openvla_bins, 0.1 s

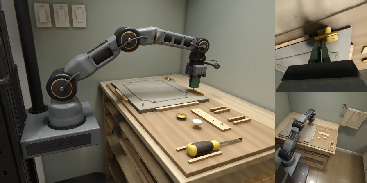R 275 -32 972, -2 94 33, 26 32 -91, 7. Base. Camera 362, 1 -94 -33

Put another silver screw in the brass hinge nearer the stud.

128 131 129 128 128 128 0 128 128 128
